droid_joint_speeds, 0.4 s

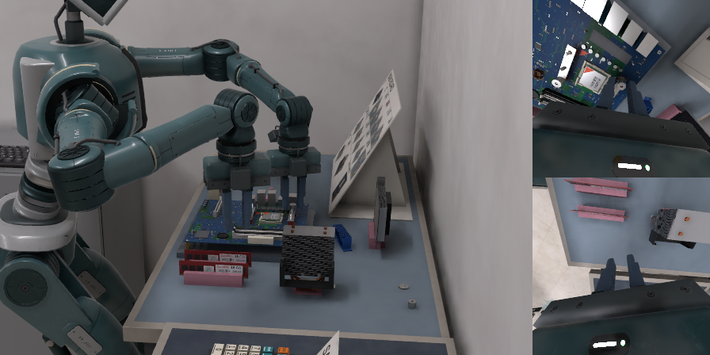R joints 130 96 -119 128 -86 101 121, 303 -395 154, 0 0 -100, 100 4 0, 21. L joints 93 -5 -104 67 99 -78 164, 474 -88 63, 0 0 -100, 100 6 0, 22. Torso joints 344. Base. Camera 101 -1721 708, 18 93 -33, 98 -19 0

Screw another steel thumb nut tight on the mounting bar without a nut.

[0.00, 0.00, 0.00, 0.00, 0.00, 0.00, 0.00, 0.81, 0.00, 0.00, 0.00, 0.00, 0.00, 0.00, -0.01, 0.92, 0.000, 0.000, 0.000, 0.000]
